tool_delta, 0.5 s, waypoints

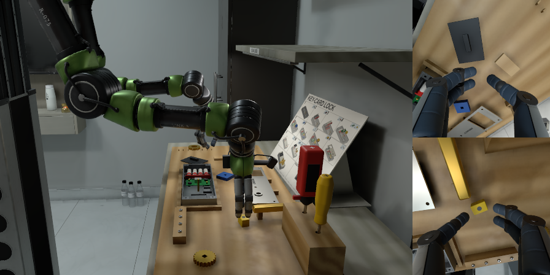R 88 400 790, 3 100 -8, -1 -8 -100, 39, tips 0 -29 146, 12 28 147, -12 27 147. L 10 372 1245, 0 100 -1, 79 1 61, 17, tips 0 18 145, 12 -16 146, -12 -17 146. Base. Camera 465, 0 27 96, 100 0 0

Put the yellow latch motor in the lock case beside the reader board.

R498497513500500500499t500500500i500500500m500500500 L500500500500500500501t500500500i500500500m500499500 B500500500
